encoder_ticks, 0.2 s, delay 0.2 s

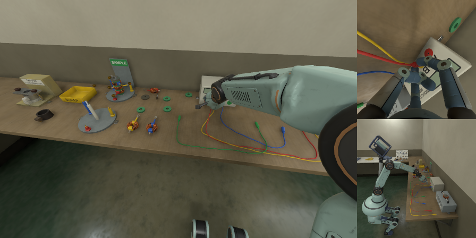R joints -15 11 94 -28 24 34, 645 126 876, 65 2 -76, 76 1 65, 18, tips 0 28 102, 11 3 142, -12 2 142. Torso joints 34. Base. Camera 100 223 1279, 70 11 -70, 15 -99 0
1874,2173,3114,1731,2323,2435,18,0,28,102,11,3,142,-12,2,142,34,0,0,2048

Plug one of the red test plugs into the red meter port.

1861,2201,3111,1697,2301,2477,3,0,28,100,-2,0,135,1,0,136,34,0,0,2048
